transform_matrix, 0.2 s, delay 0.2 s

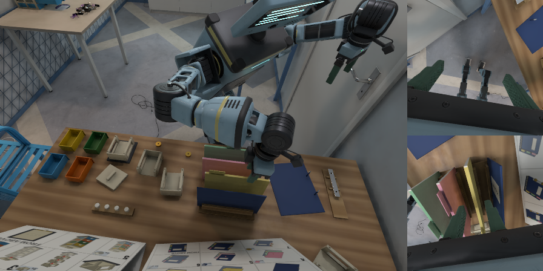R 532 -392 990, -9 -9 -99, 70 -71 0, 36. L 475 99 1115, 0 0 -100, 0 -100 0, 110. Base. Camera 696 -721 1583, -49 40 -78, 62 79 2
right matrix: 0.704 0.705 -0.091 0.532 0.700 -0.709 -0.086 -0.392 -0.125 -0.003 -0.992 0.990; gripper: 0.036
left matrix: 1.000 0.000 0.001 0.475 0.000 -1.000 -0.001 0.099 0.001 0.001 -1.000 1.115; gripper: 0.110
base: 0.000 0.000 0.000

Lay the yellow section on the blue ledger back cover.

right matrix: 0.703 0.704 -0.097 0.528 0.699 -0.710 -0.084 -0.397 -0.128 -0.008 -0.992 0.941; gripper: 0.028
left matrix: 1.000 0.000 0.000 0.475 0.000 -1.000 0.000 0.099 0.000 0.000 -1.000 1.115
